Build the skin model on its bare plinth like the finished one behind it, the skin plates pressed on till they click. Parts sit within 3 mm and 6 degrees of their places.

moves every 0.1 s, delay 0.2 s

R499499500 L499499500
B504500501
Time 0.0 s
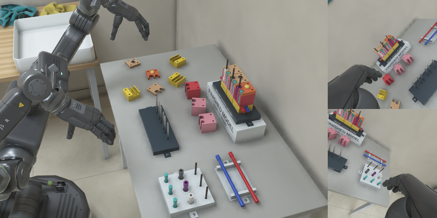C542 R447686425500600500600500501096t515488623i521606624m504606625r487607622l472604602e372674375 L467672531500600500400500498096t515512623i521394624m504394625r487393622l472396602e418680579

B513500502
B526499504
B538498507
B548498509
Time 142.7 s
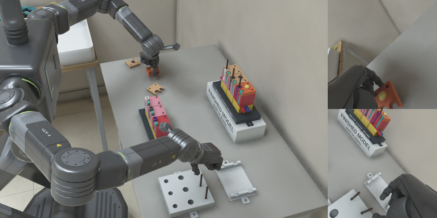C542 R528729428500600501581499558017t515525624i515569626m506544574r490540566l479539559e451656367 L486744580500600500511500401033t515488625i516423626m506456567r490460560l479460555e437671607

L507469432500528500500m500500497l500499498e534476470
L507472431500529500500e536465463
L506474431500530500500m500499498r499499499l500499498e533465461
L506477431500530500500e530473459
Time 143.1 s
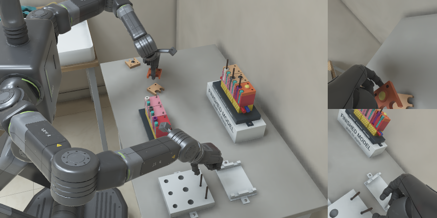C542 R528728428500600501581499558017t515525624i515569626m506544574r490540566l479539559e451656367 L489733559500600500481500402033t515488625i516423626m506456565r490459558l479459553e446666600

L506480430499530500500
L507482430499530500500r500499499
L507483430499530500500e521489458
L507487429499530500500e519490456
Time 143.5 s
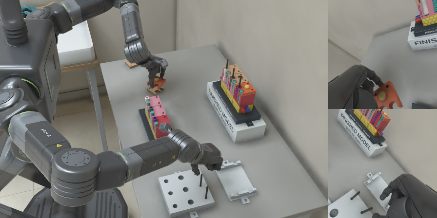C542 R528729428500600501581499558017t515525624i515569626m506544574r490540566l479539559e451656367 L492723529500600501440501420034t515488625i516423626m506455563r490459557l478458551e461655580

L507491429499530500500e517495454
L506498432499529500500
L506504438499527500500
L504509455499520499500
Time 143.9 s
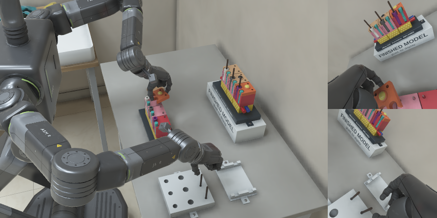C542 R528729428500600501581499558017t515525624i515569626m506544574r490540566l479539559e451656367 L494719505500600501416500445034t515488625i516423626m506455563r490458556l478458551e466652567

R499498501500499500500 L502511473499512499500
L500508489499506500500
hold
hold
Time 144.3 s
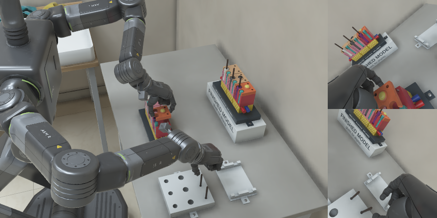C542 R528729428500600501581499558017t515525624i515569626m506544574r490540566l479539559e451656367 L496722485500600501404500471034t515488625i516423626m506455563r490458556l478458551e470655555

hold
Lt502477497i501520496r500499500
hold
L499499502
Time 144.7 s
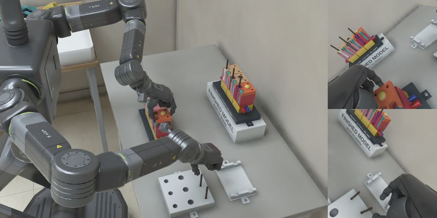C542 R528729428500600501581499559017t515525624i515569626m506544574r490540566l479539559e451656367 L496723484500600500404500473034t515488625i516423626m506455563r490458556l478458551e470656555

hold
L499499502
hold
hold
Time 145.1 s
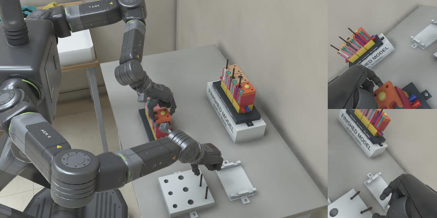C542 R528729428500600501581499559017t515525624i515569626m506544574r490540566l479539559e451656367 L496723485500600500404500473034t516488625i515423625m506455563r490457556l478458551e470656555

L498502501500500499500
L497504502500501499500
L497507502
L499508501
L499509501
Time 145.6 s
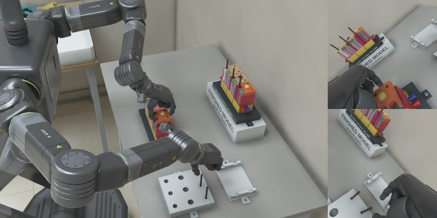C542 R528729428500600501581499559017t515525624i515569626m506544574r490540566l479539559e451656367 L496724485500600500404500474034t516488625i515423625m506455563r490457556l478458551e470657555

L499508501
L499506501t501478497
L499504501
hold
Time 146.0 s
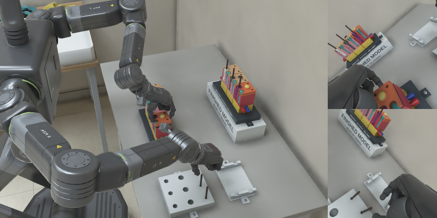C542 R528729428500600501581499559017t515525624i515569626m506544574r490540566l479539559e451656367 L496728485500600500403500474034t516488625i515423625m506455563r490457556l478458551e470659555

hold
L499499501
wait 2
Lt501465491i504533490m500500501l500500501
Lt503450482i507547480
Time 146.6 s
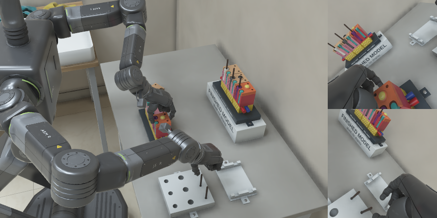C542 R528729428500600501581499559017t515525624i515569626m506544574r490540566l479539559e451656367 L496729485500600500403500474034t516488625i515423625m506455563r490457556l478458551e470659555

L499500501t504449481i508547479
L499501501t504448480i509549477
L499503501t504450480i508550477m500500499l500500499
L500506502500500499500t504451481
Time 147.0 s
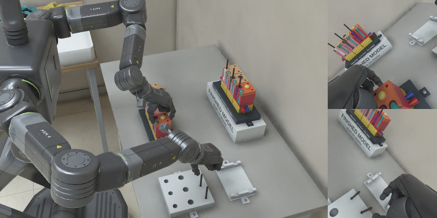C542 R528729428500600501581499559017t515525624i515569626m506544574r490540566l479539559e451656367 L496729485500600500403500474031t516485624i514421625m506455564r490457556l478458552e470659555

L501509502
L501512502
L501515502
L501517503
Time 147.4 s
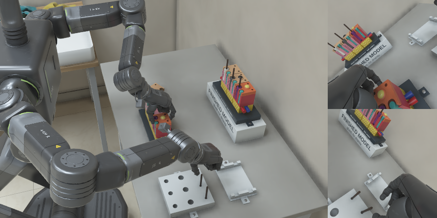C542 R528728428500600501581499559017t515525624i515569626m506544574r490540566l479539559e451656367 L495729484501600500403501474031t515484624i514420624m506455563r490457556l478458551e470660555

R501500501 L501517503
L501516503i508551480
L501512503
L501505503
